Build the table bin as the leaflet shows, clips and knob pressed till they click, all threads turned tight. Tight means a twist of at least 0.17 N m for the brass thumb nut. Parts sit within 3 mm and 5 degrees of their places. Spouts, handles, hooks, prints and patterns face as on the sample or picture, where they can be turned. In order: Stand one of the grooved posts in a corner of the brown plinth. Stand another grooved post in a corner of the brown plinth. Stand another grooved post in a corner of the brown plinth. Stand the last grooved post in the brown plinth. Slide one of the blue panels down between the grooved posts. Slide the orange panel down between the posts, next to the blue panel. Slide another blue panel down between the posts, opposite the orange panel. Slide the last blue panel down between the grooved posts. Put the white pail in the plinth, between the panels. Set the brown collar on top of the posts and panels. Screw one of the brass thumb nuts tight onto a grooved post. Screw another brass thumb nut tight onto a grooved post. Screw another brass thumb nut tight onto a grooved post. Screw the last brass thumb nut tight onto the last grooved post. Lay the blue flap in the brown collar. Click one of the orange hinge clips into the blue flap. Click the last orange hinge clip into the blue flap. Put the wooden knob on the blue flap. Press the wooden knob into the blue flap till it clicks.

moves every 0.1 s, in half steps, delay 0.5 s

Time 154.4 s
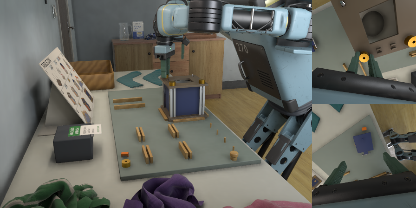C519 R519565617499600500599501490098e554504686 L512572548500600499452499412023e538510476

L500502498500500500510
L500502498500500500509
hold
hold
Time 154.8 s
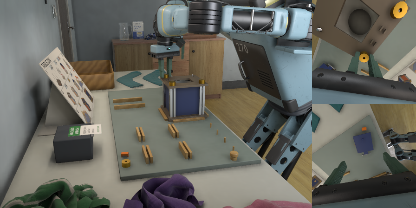C519 R519565617499600500599501490098e554504686 L512572548500600499414500449023e538510476

L500500502500472500500
L500500502500426500500
L500498502500394500500e500494504
L500498500500382500500
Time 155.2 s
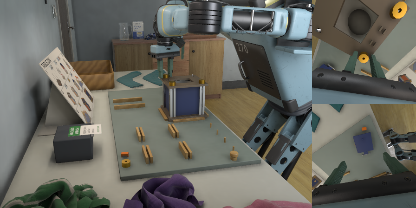C519 R519565616499600500599501490098e554504686 L512572548500600499414500449032e538511476

L500500500500380500500e502490498
L500500500500382500500
L500500500500382500500e500490504
L500502500500382500500
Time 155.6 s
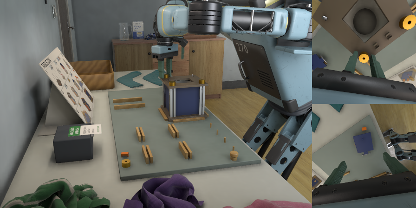C519 R519565617499600500599501490098e554504686 L512572548500600499438500422032e538511476

L500500500500382500500e502486500
L500498500500380500500
L500498500500380500500
L500500500500382500500e502488500
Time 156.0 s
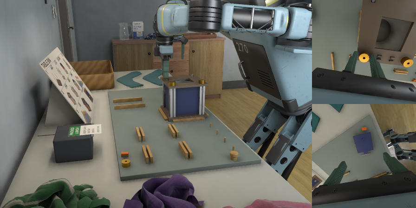C519 R519565617499600500599501490098e554504686 L512572548500600499522499402032e538509476

L498500500500382500500
L500500500500382500500
L500500500500382500500e502486504
L500500500500382500500
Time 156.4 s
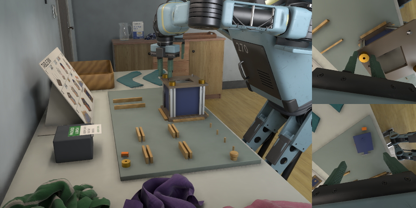C519 R519565617499600500599501490098e554504686 L512572548500600500590500456032e539506477

L500500502500382500500e501484508
L500500500500382500500
L500500500500380500500e504482502
L500500500500380500500
